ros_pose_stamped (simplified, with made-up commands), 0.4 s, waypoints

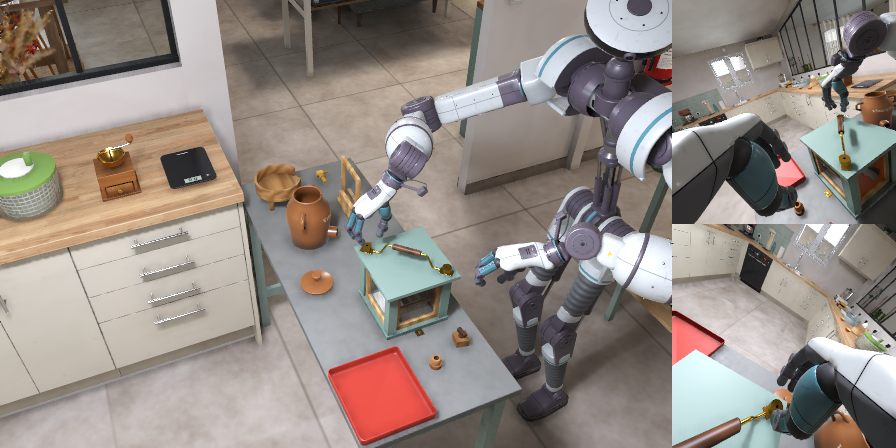R 734 -71 269, 0 0 -100, 100 -2 0, 39, tips 21 28 153, 34 88 155, 9 88 154. L 530 247 315, 22 -31 -93, -94 17 -28, 40, tips 21 -28 153, 34 -88 154, 9 -88 154. Base. Camera 1320 1166 1514, -27 -70 -66, -93 37 -1
right_pose: {position: {x: 0.7342, y: -0.0712, z: 0.2690}, orientation: {x: 0.715, y: 0.699, z: 0.000, w: 0.002}}
right_gripper: {position: 0.0393}
right_thumb: {thumb_x: 0.0215, thumb_y: 0.0283, thumb_z: 0.1532}
right_index: {index_x: 0.0336, index_y: 0.0878, index_z: 0.1548}
right_middle: {middle_x: 0.0087, middle_y: 0.0883, middle_z: 0.1543}
left_pose: {position: {x: 0.5305, y: 0.2466, z: 0.3147}, orientation: {x: 0.613, y: -0.766, z: 0.191, w: 0.011}}
left_gripper: {position: 0.0395}
left_thumb: {thumb_x: 0.0211, thumb_y: -0.0279, thumb_z: 0.1530}
left_index: {index_x: 0.0336, index_y: -0.0877, index_z: 0.1544}
left_middle: {middle_x: 0.0088, middle_y: -0.0880, middle_z: 0.1543}
base: {forward: 0.0000, left: 0.0000, turn_left: 0.000}

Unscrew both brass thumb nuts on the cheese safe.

right_pose: {position: {x: 0.7343, y: -0.0712, z: 0.2704}, orientation: {x: 0.715, y: 0.699, z: 0.000, w: 0.002}}
right_gripper: {position: 0.0398}
right_thumb: {thumb_x: 0.0216, thumb_y: 0.0280, thumb_z: 0.1533}
right_index: {index_x: 0.0336, index_y: 0.0880, index_z: 0.1548}
right_middle: {middle_x: 0.0087, middle_y: 0.0886, middle_z: 0.1544}
left_pose: {position: {x: 0.5549, y: 0.1642, z: 0.2709}, orientation: {x: 0.658, y: -0.744, z: 0.101, w: 0.055}}
left_gripper: {position: 0.0399}
left_thumb: {thumb_x: 0.0212, thumb_y: -0.0276, thumb_z: 0.1531}
left_index: {index_x: 0.0336, index_y: -0.0879, index_z: 0.1545}
left_middle: {middle_x: 0.0087, middle_y: -0.0882, middle_z: 0.1543}
